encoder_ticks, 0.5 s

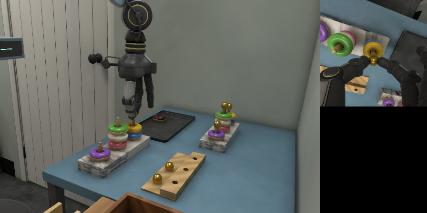R joints 12 45 25 104 -28 38 -66, 716 79 124, 0 1 -100, -9 100 1, 16, tips 0 -21 175, 30 95 176, 0 18 177, -30 95 176. Torso joints 595. Camera 1001 -639 367, -26 92 -28, 96 28 5
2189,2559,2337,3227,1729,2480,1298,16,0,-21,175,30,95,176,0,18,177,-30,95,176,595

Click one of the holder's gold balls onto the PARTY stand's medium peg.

2186,2567,2331,3227,1724,2471,1301,1,0,-4,169,30,95,176,0,-8,165,-30,94,176,595
